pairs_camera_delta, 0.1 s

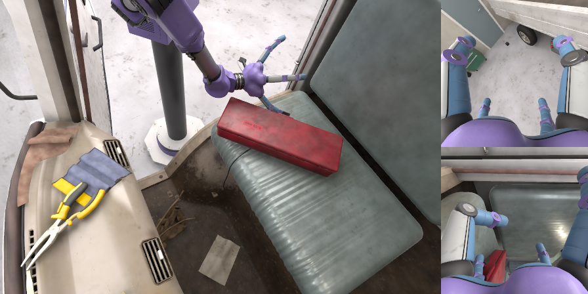R 249 -263 978, 96 -14 25, 28 23 -93, 109, tips 0 -31 163, 140 0 161, 0 97 179, -136 1 163. L 452 -1190 1103, 78 18 59, 27 76 -59, 195, tips 0 110 179, 110 0 179, 0 -110 179, -110 0 179. Camera 817, 8 -50 -86

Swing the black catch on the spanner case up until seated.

R: position x=-1 y=-2 z=-2 rotation rx=-2.0 ry=+0.6 rz=+0.0 grip=-1 thumb thumb_x=+0 thumb_y=+0 thumb_z=+0 index index_x=+0 index_y=+0 index_z=+0 middle middle_x=+0 middle_y=+0 middle_z=+0 ring ring_x=-4 ring_y=-7 ring_z=-3 | L: position x=+0 y=+0 z=+0
